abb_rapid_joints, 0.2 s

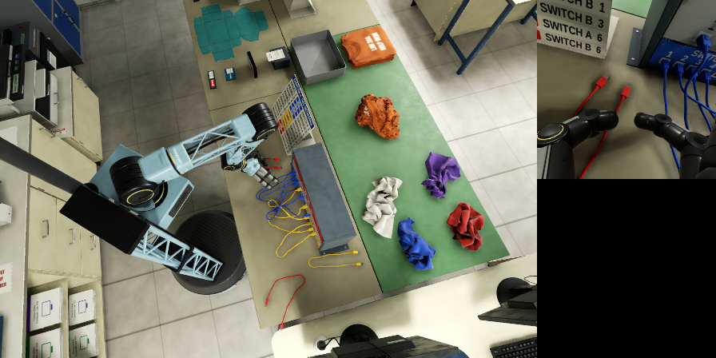R joints 34 88 16 116 24 -74 70, 552 -227 53, 47 -53 -71, -64 -76 15, 21, tips 0 -23 158, 30 125 157, 0 21 160, -30 125 157. Torso joints 853. Camera -26 -639 1659, 30 22 -93, 48 -88 -5
MoveAbsJ [33.5,88.2,16.5,116.5,23.7,-73.7,69.5], vmax, fine, tool0;
g_MoveTo 20.5;
Set_thumb [0.0,-23.1,157.8];
Set_index [30.3,124.7,156.8];
Set_middle [0.0,20.7,159.9];
Set_ring [-30.3,124.7,156.9];
Set_torso [853.2];

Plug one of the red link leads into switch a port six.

MoveAbsJ [33.6,88.1,16.5,116.6,23.7,-73.7,69.5], vmax, fine, tool0;
g_MoveTo 20.1;
Set_thumb [0.0,-22.6,158.2];
Set_index [30.3,125.2,157.2];
Set_middle [0.0,20.1,160.5];
Set_ring [-30.3,124.8,156.8];
